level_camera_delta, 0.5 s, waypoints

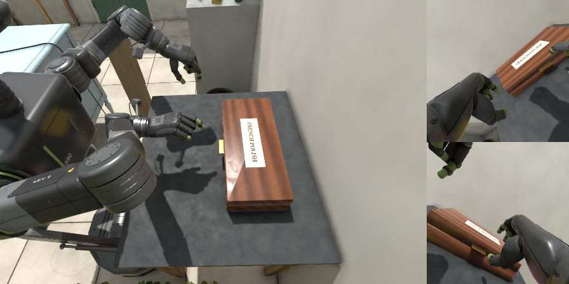R -80 520 419, 72 69 1, 69 -72 1, 36, tips 15 11 124, 15 82 125, 6 43 74, -10 40 66, -21 39 59. L -98 466 610, 17 98 -1, -98 17 7, 25, tips 15 -19 124, 15 -74 125, 6 -44 74, -10 -40 66, -22 -39 59. Base. Camera 670, -3 81 59, 100 4 0

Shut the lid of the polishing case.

done
